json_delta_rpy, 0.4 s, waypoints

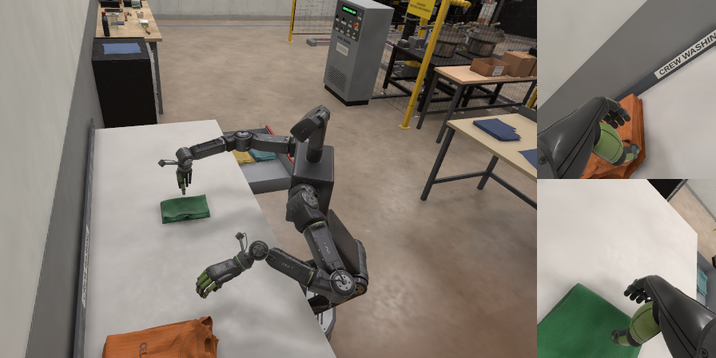R 617 -66 904, -12 24 -96, 45 -85 -27, 65, tips 15 7 125, 21 87 126, 4 87 125, -13 87 122, -28 89 109. L 325 518 960, 35 23 -91, -75 -51 -42, 43, tips 15 -18 124, 21 -76 125, 4 -76 125, -12 -76 121, -28 -79 109. Base. Camera 90 1290 2001, 7 -81 -58, -99 -14 8

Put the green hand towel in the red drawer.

{"right": {"position": {"x": -2.9, "y": 14.5, "z": -33.4}, "rotation": {"roll": -0.1, "pitch": 0.0, "yaw": 0.0}, "thumb": {"thumb_x": 0.0, "thumb_y": -0.3, "thumb_z": 0.0}, "index": {"index_x": -0.1, "index_y": -0.5, "index_z": 0.0}, "middle": {"middle_x": 0.0, "middle_y": -0.6, "middle_z": 0.0}, "ring": {"ring_x": 0.1, "ring_y": -0.6, "ring_z": 0.0}, "little": {"little_x": 0.0, "little_y": 0.5, "little_z": 0.1}}, "left": {"thumb": {"thumb_x": 0.1, "thumb_y": 0.0, "thumb_z": 0.0}, "index": {"index_x": -0.1, "index_y": 0.8, "index_z": 0.0}, "ring": {"ring_x": 0.1, "ring_y": 0.8, "ring_z": 0.0}, "little": {"little_x": 0.8, "little_y": 0.2, "little_z": 0.0}}, "base": {"forward": 0.1, "left": -0.1, "turn_left": 0.0}}
